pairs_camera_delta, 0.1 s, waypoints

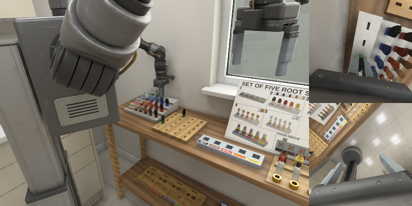R 232 -89 438, 6 91 41, 38 36 -85, 110. L 51 -55 1324, 6 91 41, -65 35 -68, 11. Base. Camera 584, -6 -91 -41

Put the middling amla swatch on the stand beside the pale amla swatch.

R: position x=+0 y=+0 z=+0 | L: position x=+1 y=+4 z=+2 rotation rx=-0.2 ry=-0.6 rz=+0.0 grip=-11 | base forward=+0 left=+0 turn_left=+0.0
